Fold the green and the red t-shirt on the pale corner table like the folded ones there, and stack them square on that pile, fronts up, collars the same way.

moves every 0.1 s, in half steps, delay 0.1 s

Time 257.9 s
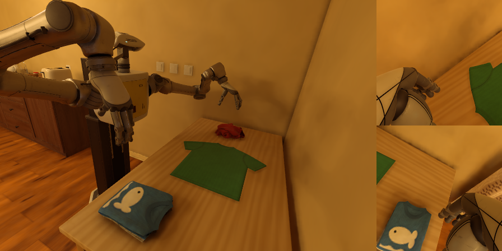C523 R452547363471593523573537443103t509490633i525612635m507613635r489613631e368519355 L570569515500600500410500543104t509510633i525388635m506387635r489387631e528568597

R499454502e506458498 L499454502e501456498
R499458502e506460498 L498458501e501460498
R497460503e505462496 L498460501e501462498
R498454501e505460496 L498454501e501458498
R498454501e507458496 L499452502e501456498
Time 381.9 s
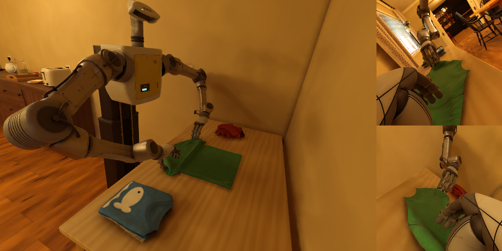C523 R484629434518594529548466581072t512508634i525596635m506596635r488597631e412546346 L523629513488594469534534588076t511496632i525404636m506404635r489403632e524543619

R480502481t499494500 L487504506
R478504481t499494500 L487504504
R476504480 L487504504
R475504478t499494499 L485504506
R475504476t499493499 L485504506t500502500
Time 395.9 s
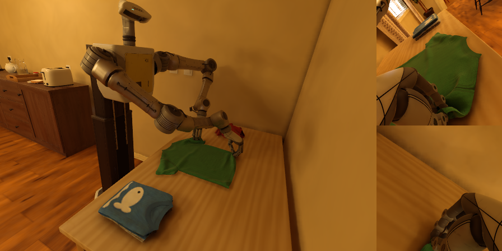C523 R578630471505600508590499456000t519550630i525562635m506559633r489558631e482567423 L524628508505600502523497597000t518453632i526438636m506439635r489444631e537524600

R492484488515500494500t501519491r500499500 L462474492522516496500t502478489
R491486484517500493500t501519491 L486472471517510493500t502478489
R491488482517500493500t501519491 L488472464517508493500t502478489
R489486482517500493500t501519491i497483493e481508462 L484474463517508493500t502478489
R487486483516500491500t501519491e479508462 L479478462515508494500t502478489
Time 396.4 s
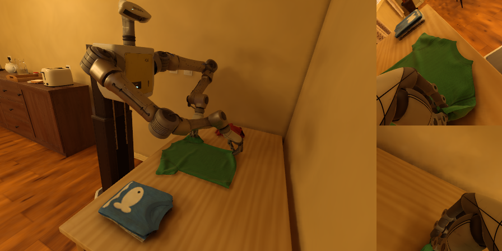C523 R577626469510597521590500456000t519550630i525562635m506559634r489557631e477569413 L518622505509598519534479592000t518453632i527438636m506440635r489445631e542522589

R486490481516500491500t501519491 L479484462515508494500t502478489
R488494480516500491500t501519491m500494498 L481490460515508496500t502478489
R488496480517500493500t501519491i497482493r500499500 L483498459517506495500t502478489
R488498478517500493500t501519490m500493497 L483502459517506495500t502478489
R486500479517500493500t502520490 L481502460515508496500t502478489
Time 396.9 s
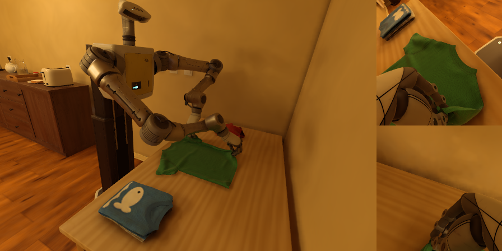C523 R575624465517592535590500456000t519550631i525562635m506559634r489557631e470573404 L514620496515593532538464585000t518453632i527438636m506440635r489445631e549522569

R488498478516500491500t502520490r500499500 L479504460515508496500t502478489e514496409
R488498480516500491500t502520490 L481506462515508496500t502478489e510494408
R488500480516500491500t502521490i497482492 L482508464515506496500t502478489e505498414
R488502480514500492500t502521490 L484508465513506496500t502477489e502500423
R488504480515500494500t502520490 L483512469513504496500t502477489e498504426
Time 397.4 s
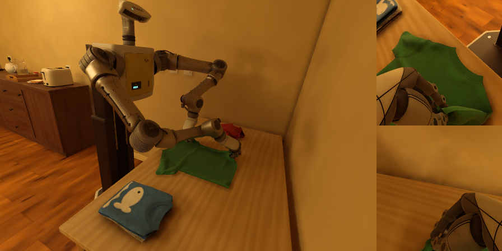C523 R572624460523585547590500456000t519550631i524562636m506559634r489555631e462578399 L510621487521588543542452577000t518453632i527438636m506440635r489445631e551522547

R489504482513500494500t502520490i499481492m500493497 L484514471512504497500t502477489
R491504482513500494500t502520490i499481492 L486514473512504497500t502477489
R492506486512500492500t502520490 L487516475512504497500t502477489m500509496
R490506488513500494500t502521490 L488514478512504497500t502477489
R492506488511500495500t502521490m499492497 L486512479512504497500t502477489
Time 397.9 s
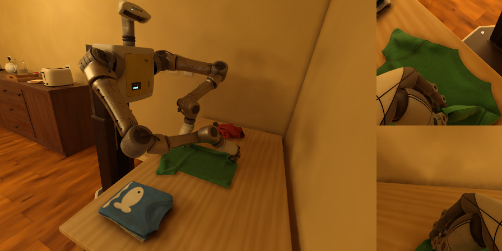C523 R570626456528578557590500456000t519550631i526560635m507559634r489555631e455582396 L506625480525582552543442569000t518453632i527438636m506440635r489445631e549524530

R495504489509500495500t502521490r500499500 L486510481510504497500t502477489i495519492
R493504491509500495500t502521489 L489510482510502497500t502477489
R494502493509500495500t502521489m500492496 L490508486510502497500t502477489
R496504493509500495500t502521489e489506499 L490508488510502497500t502477489
R496502495507500496500t502521489e494502500 L493506491506502498500t502477489
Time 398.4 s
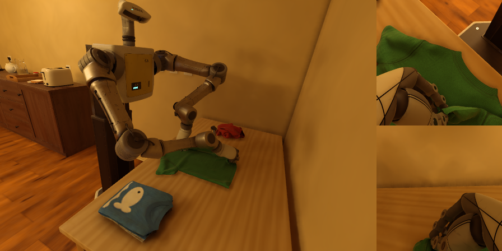C523 R569627454531571563590500456000t519550631i526560635m506558635r489554631e451585395 L504628476529576559543435563000t518453632i527438636m507440635r489445631e545525519

Rt502521489e498500501 Lt502477489
Rt502521489 L498498501t502477489
Rt502521489 Lt502477489
Rt502521489 Lt502477489
Rt502521489 Lt502477489
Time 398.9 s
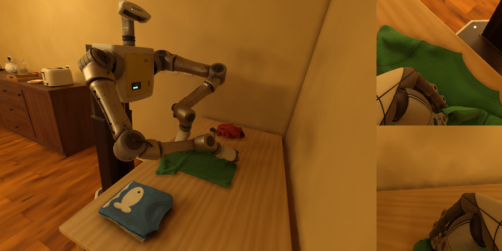C523 R569627453532569565590500456000t519550631i526560635m506558635r489554631e450585395 L503628475529574560543434561000t518453632i527438636m507440635r489445631e545525518

Rt502521489 Lt502477489
R499498502t502521489 L501500502t502477489
Rt502521489 Lt502477489
Rt502521489 Lt502477489
Rt502521489 Lt502477489
Rt502521489 Lt502477489
Rt502521489 Lt502477489
R498498499t502521489 L498500499t502477489
R496498495t502521489 L495500495t502477489
R495498491t502521489 L493500491t502477489
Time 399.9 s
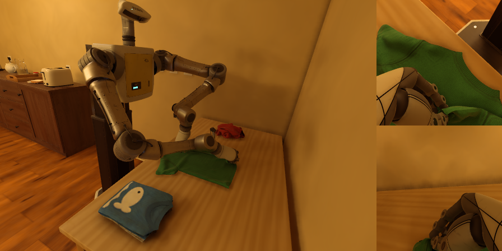C523 R569627453532569565590500456000t519550631i526560635m506558635r489554631e450585395 L504629475529574560543434561000t518453632i526438636m507440635r489445631e545526518

R495498489t502521489 L493498489t502477489
R493498489t502521489 L493498489t502477489
R492498488t502521489 L491500490t502477489
R494498487t502521489 L491500490t502477489
R495498489t502521489 L491500490t502477489
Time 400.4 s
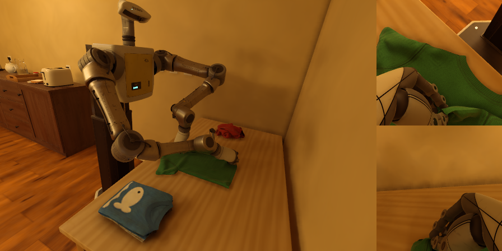C523 R568627450532569565590500456000t519550631i526560635m506558635r489554631e448585392 L502629472529574560543434561000t518453632i527438636m507440635r489445631e543527515

R495498489t502521489 L493500489t502477489
R493498489t502521489 L493500491t502477489
R493498491t502521489 L494500493t502477489
R496498495t502521489 L495498495t502477489
Rt502521489 L497498497t502477489
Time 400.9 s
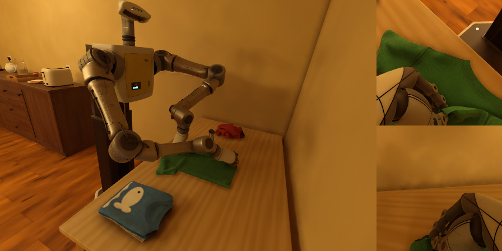C523 R567627447532569565590500456000t519550631i526560635m506558635r489554631e447584391 L501629469529574560543434561000t518453632i526438636m507440635r489445631e542527512

R498498501t502521489 Lt502477489
Rt502521489 Lt502477489
R498498501t502521489 Lt502477489
Rt502521489 Lt502477489
Rt502521489 Lt502477489
Rt502521489 Lt502477489
Rt502521489 Lt502477489
Rt502520490i496483493m500493496 Lt502478489
R502498499t500511495i497488496m500496498r500503500 Lt501486494i496513495m500506497r500498500
R506498498t499497501i498497499m500501500r500506500 L496498501t499500500i498504498m500500499r500494500
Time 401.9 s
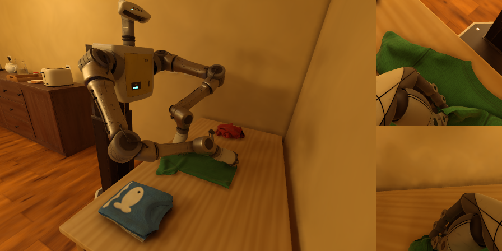C523 R567627446532569565590500456000t519550631i527560635m506558635r489554631e447584390 L500629469529574560543434561000t518453632i526439636m507440635r489445631e542527512

R508498498t497486503i498505500m501507501r500509499 Lt498510502i499497499m500495500r500491500
R508498498t498489503i498502500m501503501r500505500 L496496499t498509502i499499499m500497500
R506498498t498487502i499505500m501506501r500506500 L498494499t498512502i499495500m500494501r500493500
R506498498t499496501i500501500m500501500r500502501 L497494497t499505501i500497501m500497501r500497500
R505498496t499495500i500504500m500505500r500505500 L497494497t499505500i500495500m500495500r500495500
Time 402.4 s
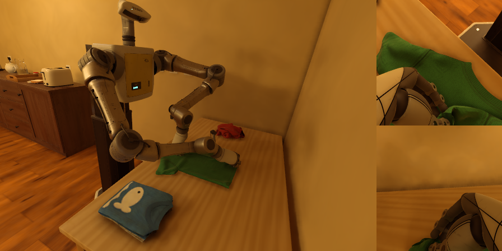C523 R569627446531569565590500456011t516536635i524564635m507564636r489564631e449583391 L500628468529574560543434561013t516465634i524435635m507435635r489435631e542527512

R505498496t500500499i500501500m500501500r500502500 L495494495t500501500i500498501m500498500r500498500
R503498497t500497500i500504500m500504500r500505500 L495492495t499504500i500495500m500496500r500495500
R504498499t500499500i500501500m500501500r500501500 L495492495t500501500i500498500m500498500r500498500
R504498499t499496500i500504500m500504500r500504500 L497492497t499504500i500496500m500495500r500495500
R504496499t500499500i500502500m500501500r500501500 L496490495t500501500i500499500m500499500r500499500
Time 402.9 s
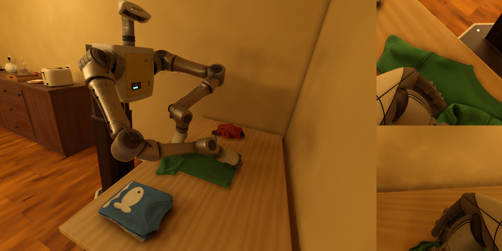C523 R571627444532569565590500456018t516533634i525567635m507568636r489568631e450582391 L499627467529574560543434561022t515468634i525430635m507430635r489430631e542526510

R503492497496500501500t499496500i500505500m500504500r500505500 L496486495496500501500t499504500i500496500m500496500r500496500
R500486494494502502500t500499500i500501500m500501500r500501500 L494484493492498500500t500501500i500499500m500499500r500499500
R500478492495502504500t499496500i500504500m500504500r500504500e512474484 L493480491490498501500t499505500i500495500m500496500r500495500
R497474490495500504500t500499500i500501500m500501500r500501500 L493476489490498503500t500501500i500499500m500499500r500499500
R497470488492498502500t499496500i500504500m500504500r500504500 L494472487490498503500t499504500i500496500m500496500r500496500
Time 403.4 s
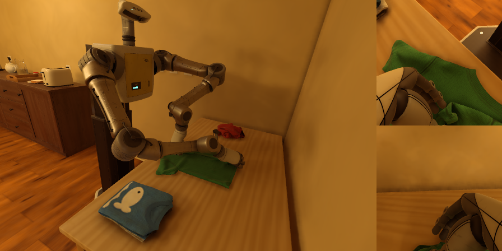C523 R571624443531572562590500455026t515530634i525572635m507572636r489573631e452578388 L498623464528578556543437565031t515473634i525426635m507426635r489425631e543524512

R497474488494500502500t499493500i500506500m500507500r500506500 L493474489490498503500t499506500i500495500m500494500r500495500
R498480494496500501500t498490500i500510500m500510500r500510500 L496484495494498502500
R498492499 L498494499
hold
hold
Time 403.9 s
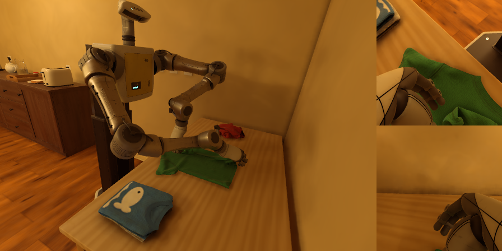C523 R571620440530574560590500456046t513520634i525582635m507582636r489583631e452575385 L497619462526581553543442569043t514479634i525420635m507420635r489420631e543523514

hold
R477492475493492498500 L515494502495490497500i500499500r500499500e506494515
R453488451489484497500 L532490502488482495500e514490536
R439486436484482496500 L540486501486478495500
R437488438484482496500i500499500r500499500 L537488500486478495500m500499500
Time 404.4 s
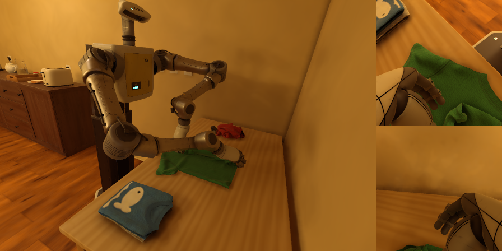C523 R563619432527578557593495463047t513519634i525583635m507583636r489584631e446569376 L502618462522584550535445576044t514479634i525419635m507419635r489419631e546521519

R438488442484480496500 L539488498484478494500
R441488446484480496500t500501500m500499500 L537490498484478494500t500501500i500499500r500499500
R442490448484480496500 L536490496486478495500
R441492450484480496500r500499500e466438453 L536492494486478495500
R442492454484480496500 L535492492486478494500
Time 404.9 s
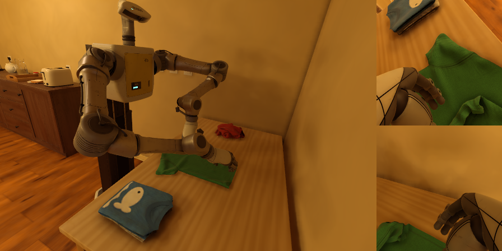C523 R548617418521585549597487481046t513520634i525582635m507582636r489583631e434557363 L512616460517589543516455588045t514480634i525418635m507419635r489418631e548522530

R443490458484480496500i500499500 L535492492486478494500m500499500
R444492463484480496500 L535492492486480494500
R445492465484480496500t500501500m500499500 L535494492484480494500t500501500i500499500r500499500
R448494471485480498500 L535494490484478494500
R450494476485480498500 L535494490486478495500
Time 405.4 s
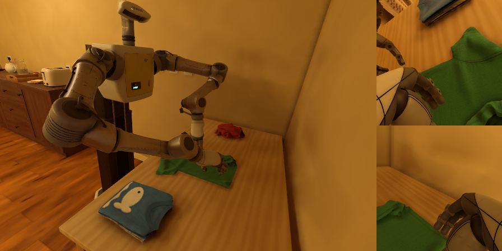C523 R533616407517590540598482500044t514520634i525581635m507581636r489582631e424544355 L521615456513593534497466594047t513481634i525418635m507418636r489417631e549527538

R452496482484482496500 L535494490486478495500
R451496489484482496500t500501500i500499500r500499500 L534496489486478494500
R455496496484480496500 L532496487484478494500
R459496501484480496500 L532498489486478495500e498520515
R460498505485480498500 L534498489487478497500e498516507
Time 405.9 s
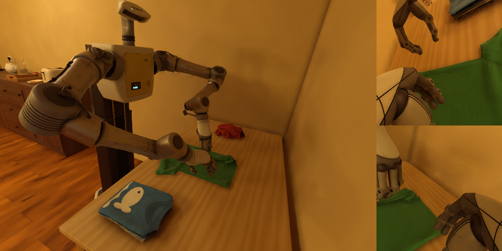C523 R522615404514595529596479519043t514521634i525580635m507581636r489581631e418536351 L530614452511596525477478595047t513481634i525418635m507418636r489417631e549532543

R460500507488480501500 L533498485489476499500
R461498511490478503500 L532500481491476498500
R460500511490478503500m500499500 L529500477491476498500
R458500512490478503500 L528498474491476498500
R458502514490478501500 L525500470492476500500
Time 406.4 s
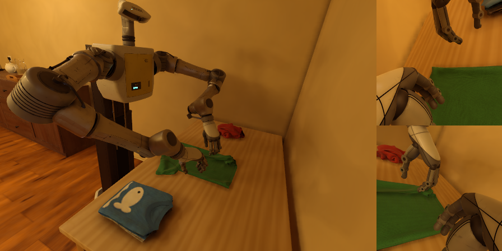C523 R511616406509597522591483539042t514521634i525580635m507580636r489581631e417527350 L538614446507598519457486589047t513481634i525418635m507418636r489417631e548536542

R458502514490478501500 L524500468492476500500
R458502514490478503500 L524500466490476501500
R457502516490478503500 L523502463489476499500
R457504518490478503500t500501500r500499500 L522502461491476498500e490518465
R457506518490478503500 L520502459491476498500e489516460
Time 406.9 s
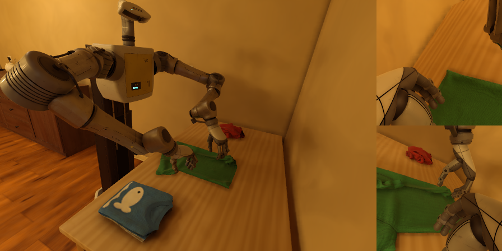C523 R500617409505599514581488557042t514521634i525580635m507580636r489581631e418519350 L544615436503599513438492578047t513481634i525418635m507418636r489417631e546542535

R455506519490478503500 L521502455491476498500
R455506519490478501500 L519504455490476501500
R456506520490478501500i500499500 L518504453490476501500
R454508521490480503500 L518504452491476498500
R454508523490480503500 L517504450491478498500
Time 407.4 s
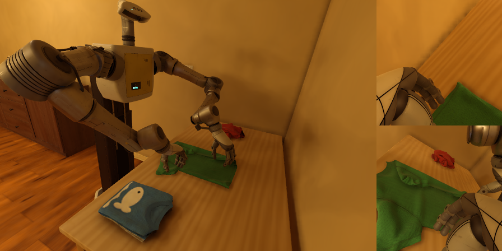C523 R489619413502600506569495572041t514522634i525579635m507580636r489580631e420514350 L549616423500600506423497564047t513481634i525418635m507418636r489417631e542547524

R453510523490478503500 L517506450491476498500
R457508524492478502500 L514506453491478498500
R471504516494486502500 L508502469494486500500
hold
hold
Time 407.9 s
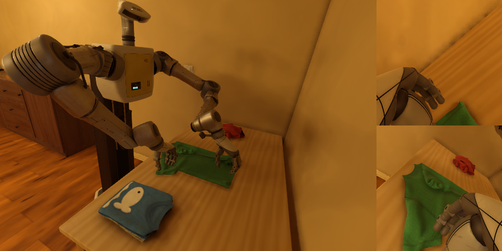C523 R481621416500600500559500581041t514522634i525579635m507580636r489580631e422511350 L552618413499600501414499552047t513481634i525418635m507418636r489417631e537551515

hold
hold
hold
R512496542496496501500t500498500i500502500m500502500r500502500 L507498527496500495500t500502500i500498500m500498500r500498500e510498522
R525494582494492502500t500499500i500501500m500501500r500501500 L516498552495500491500t500501500i500499500m500499500r500499500
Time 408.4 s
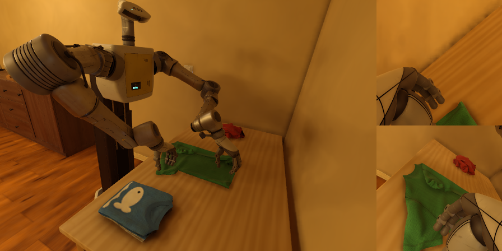C523 R482621419500600499558501581042t514522634i525579635m507580636r489580631e425512351 L552617414501600500414501552048t513481634i525417635m507417636r489417631e538550517

R531492606493490504500t499496500i500504500m500504500r500504500 L523500568493500491500t499504500i500497500m500496500r500496500
R530492600491490505500t500499500i500501500m500501500r500501500e614500543 L522500564493500491500t500501500i500499500m500499500r500499500
R525492593491488505500t499496500i500504500m500503500r500504500e611494550 L518500557495500491500t499504500i500496500m500496500r500496500
R523494585492488502500t500499500i500501500m499500500r500501500e605494558 L517498553495500491500t500501500i500499500m499500500r500499500
R522496579494488502500t499496500i500504500m500503500r500504500 L516502552495500491500t499504500i500496500m500496500r500496500
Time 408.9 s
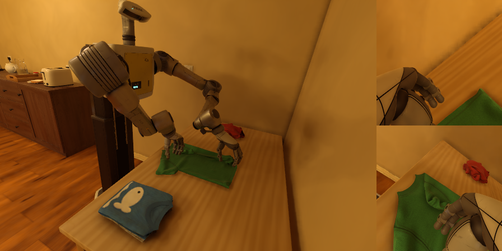C523 R489620443496600492550509586049t513518634i525584635m507584636r489584631e453513362 L558618430509599494415511552055t513485634i525414635m507413636r489413631e542552533

R525494574492490502500t500500499i500501500m500501500r500501500 L517498547495500491500t500501500i500499500m500499500r500499500
R522496571493490504500t499497500i500504500m500504500r500503500 L514500544495500491500t499504500i500496500m500496500r500496500e503502541
R518496564493490504500t500499500i500501500m500501500r500501500 L513502540493500491500t500501500i500499500m500499500r500499500e500504539
R515496556493488504500t499496500i500504500m500504500r500504500 L511502534493500489500t499504500i500496500m500496500r500496500e499506535
R514498550492488502500t500499500i500501500m500501500r500501500 L508502531495500491500t500501500i500499500m500499500r500499500
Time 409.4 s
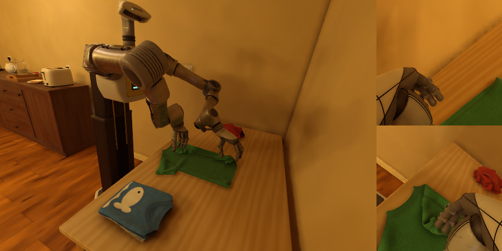C523 R495619459494599485541516590055t513515634i525587635m507587636r489587631e474508379 L563618440518598489416521551062t512488634i525410635m507410636r489409631e543554545

R514498542492488502500t499496500i500504500m500504500r500504500 L509502526495500491500t499505500i500495500m500495500r500496500
R510498535493490504500t500499500i500501500m500501500r500501500 L508502521495500491500t500502500i500498500m500498500r500498500
R507498527493490504500t499496500i500504500m500504500r500504500 L502502516493500491500t499505500i500495500m500495500r500495500
R505500519492490502500t499494500i500506500m500506500r500506500 L499504513493500491500
R503506512t499493500i500507500m500507500r500507500 L500508508
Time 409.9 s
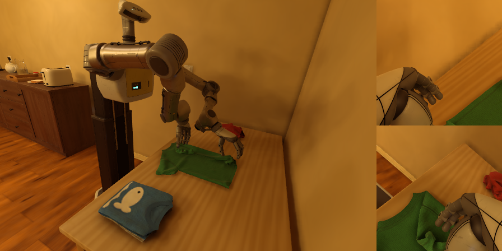C523 R498619467493597477531524592065t512510634i525592635m507592636r489593631e485502394 L565619445525595484418530549073t511493635i525405636m507405636r489404631e542557551

R502514508 L502518506499500496500t500501499
R501526504 L504526501
R501532504 L504530501
R501530502 L504526499e495510491
R502522499 L506520498
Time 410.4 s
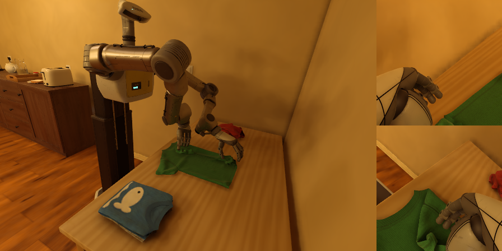C523 R499625468493597477531524592074t511506634i525597635m507596636r488597631e487508396 L567626445527595484419531549074t511494634i525404636m507404636r489403631e540561551

R498512492 L511508493500500500500
R495504481 L518502491
R493500467 L526498482
R490500455 L533498478
R488500447 L534498474
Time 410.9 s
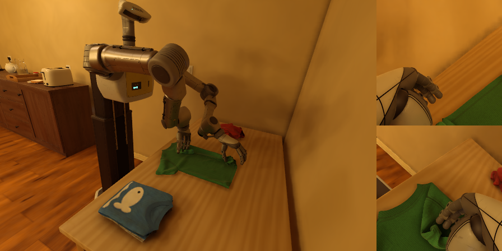C523 R498627462493597477531524592074t511506634i525597635m507596636r488597631e484509391 L572627442526595484419531549075t511494634i525404636m507404636r489403631e540560548

R488500447 L536496473e502492468
R488500449 L536498473e503490464
R488500449 L538498473
R490502449 L538500473
R491500451 L536498471
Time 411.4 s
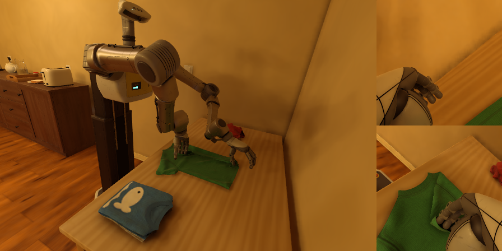C523 R496628449493597477531524592074t511506634i525597635m507596636r488597631e476507381 L582627435526595484419531549075t511495634i525404636m507404636r489403631e540559539

R489502453 L530498475
R487500462 L523496479t500500501
R488494470 L517492485
R487486477 L509484487
R488474480 L506470490t500498500e506480486
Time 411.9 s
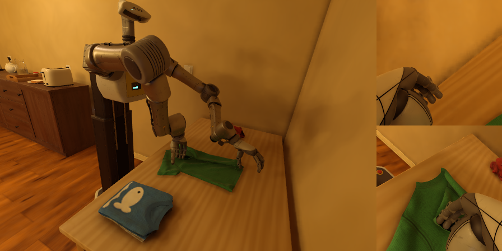C523 R493627439493597477531524592075t511506634i525597635m507597636r488597631e470504376 L588626429526595484419531549076t511496634i525404636m507404636r489403631e539558533

R489464484 L504460493
R492454486 L502450493
R493452489 L498450494
R495468497 L498464499
R496488501 L498484501
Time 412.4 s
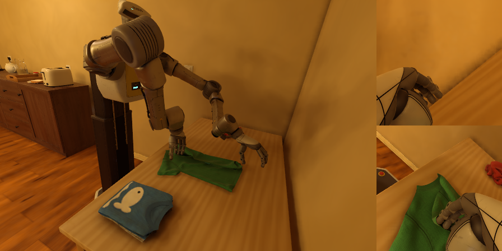C523 R491617436493597477531524592075t511506634i525597635m507597636r488597631e467494374 L589616427527595484419531549074t511494634i525404636m507404636r489403631e542552533

Lt500501500
hold
hold
hold
R497498497502500499500i500498500m500498500r500498500 L500496508502508501500t500499500i500501500m500501500r500501500
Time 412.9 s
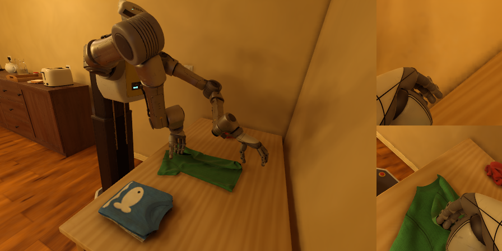C523 R491617436493597477531524592075t511506634i525597635m507597636r488597631e467493375 L589616427526595484419531549075t511495634i525404636m507404636r489403631e542552533

R495498489504500499500t500502500m500499500r500496500 L502494514505516503500t500497500i500502500r500503500
R491500484506500498500t500513499i500493500m500496499r500494500 L503492520507524504500t500487499i500507500m500504499e516468520
R489500482508502498500t500501500i500498500m500498500r500498500 L504492522508528506500t500499500i500502500m500503500e517460524
R489498482510502497500t500502500i500497500m500496500r500498500 L504490524510530508500t500498500i500502500r500502500
R490498480510502497500t500503500i500496500m500497500r500497500 L505492526510532508500m500501500
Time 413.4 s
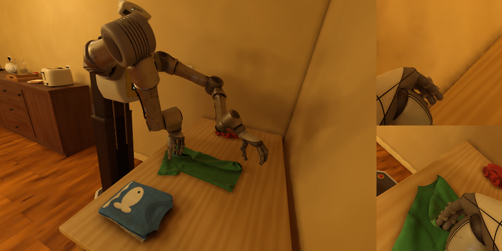C523 R489617432494598483532518593066t512510634i525592635m507593635r489593631e460495369 L590615431520597486430524567066t512490634i525408636m507407635r489406631e546544539

R490500478510502497500t500500499i500499500m500499500r500499500 L506490528510536508500t500496500i500502500r500502500
R490500478509502495500t500503500i500497500m500497500r500497500 L506492528511538509500t501490500i500505500m500502500r500503500
R488500478509502495500t500505500i500496500m500497500r500495500 L506488528511538509500t500499500i500502500m500503500
R487500477510502497500t501513499i500492499m500495499r500494500 L506490528511536509500t500494499i500505500m500504500r500503500
R487500477510502497500t500501500i500498500m500498500r500498500 L503492526511536509500t499503500i500501500
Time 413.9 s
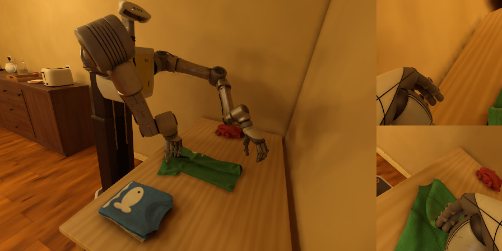C523 R487617427497600491534509594053t513518634i524586635m506588635r489586631e449498361 L591613438509599491454512588057t513484634i525412636m507410635r489410631e550527541

R488500478510502497500t500502500i500498500m500498500r500499500 L503492526511534509500t500501500i500501500m500501500
R488498480508502498500t499496500m500498500 L504490524510532508500m500502500r500502500
R491498482507502496500t500501500m500499500r500498500 L508486523510528506500t500499500i500501500e472412391
R491498484507502496500t500499500r500497500 L506484521509524504500t500497500i500502500m500501500r500503500
R492500488506502498500t500507500i500496500m500499500r500495500 L500494521509520504500t501490499i500506500m500502500r500502500e488492456
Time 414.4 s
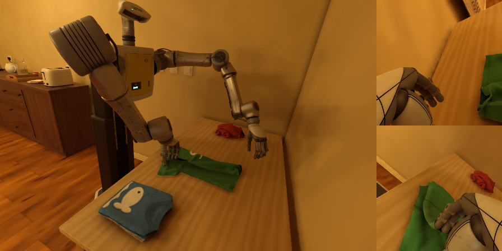C523 R485617421500600499536501593051t513518634i524585635m506586635r489584631e440501357 L593611444502600498479503598055t513484634i525414636m507413635r489413631e546504522

Rt500501500i500499500r500499500 L497498513505512503500t500498500i500501500m500501500e496510487
Rt500503500i500498500r500499500 Lt500502500
Rt500497500i500501500m500498500r500502500 L497500505
hold
R498498501
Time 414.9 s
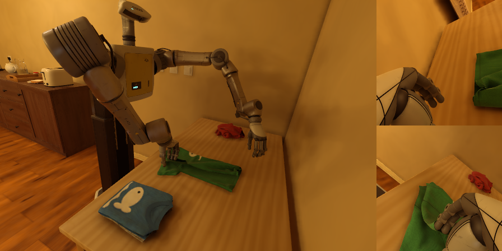C523 R484618421500600500536500593048t513519634i524583635m506584635r489583631e439501356 L593611445500600500485500599053t513483634i525415636m507414635r489414631e546505521

hold
L497498503
hold
hold
L474506482500508500500t500499500i500501500m500502500r500501500e499520488
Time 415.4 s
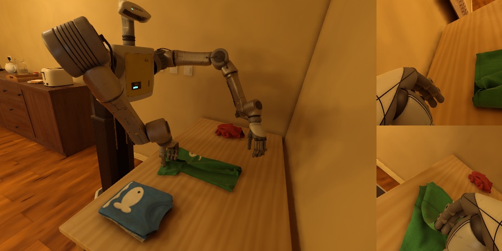C523 R484618421500600500536500593048t513519634i524583635m506583635r489584631e439501356 L593611445500600500485500599053t513484634i525415636m507414635r489414631e546505521

L451512459500516500500t500495500i500503500m500501500r500503500e497530482
L441518450500520500500t500499500i500501500m500501500r500501500e496538478
L445518451498520501500t500497500i500503500m500503500r500503500
L448518456498520501500t500493499i500505499
L451518458498520501500t500499500i500502500m500501500r500501500
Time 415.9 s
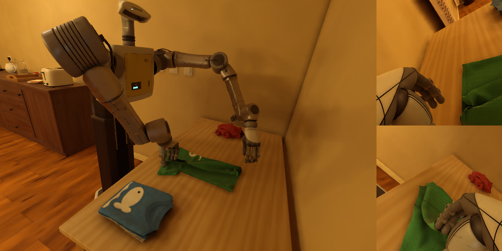C523 R484618421500600500536500593048t513519634i524583635m506583635r489584631e439501356 L580616434500600500501500600045t514479634i525419635m507417635r489417631e545511516

Re507498502 L456516462498520501500t500499500i500502500m500503500r500503500e490540472
L460518467498522501500t500496500i500503500r500504500e490546478
L468518474498520501500t500500501i500501500m500501500r500501500e489548484
L471518477498520501500t500498500i500502500m500503500r500503500e490552480
L479518485498520501500t500496499i500503500m500502500e488550487
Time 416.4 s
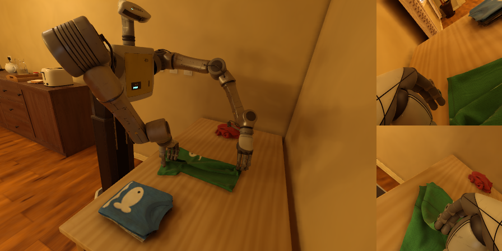C523 R484618421500600500536500593048t513519634i524583635m506583635r489584631e439501356 L571621425500600499519501598040t514477634i525421635m506420635r489420631e543520511

L483518490498518501500t501487497i499508499m500505499e489550489
L487520497498512501500t500500501i500501500m500502500e491544490
L491518498t499504501e492538492
L493518498e492536492
L494518500e493536496
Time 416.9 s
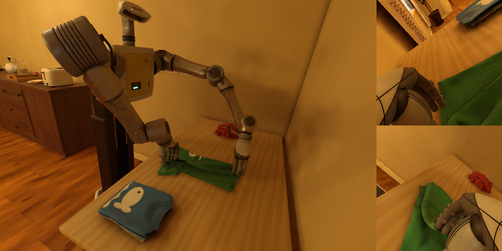C523 R484618421500600500536500593048t513519634i524583635m506583635r489584631e439501356 L568626423500600498528502596035t514475634i525424635m506423635r489422631e541529510

L494518502i500499500e493536496
L494518502e491536498
L496518501
L494520502
L497510503
